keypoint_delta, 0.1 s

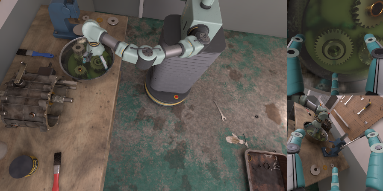R 9 495 984, -65 7 -76, -75 -21 62, 142, tips 0 -82 147, 71 41 147, -71 41 147. L -203 782 552, -5 100 0, -97 -5 -24, 142, tips 0 80 147, 70 -40 147, -70 -40 147. Camera 839, 9 92 38, 99 -10 0

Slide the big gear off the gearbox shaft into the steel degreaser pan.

R500500500 L518443503469474497465519493t500502500i501500500m500500500
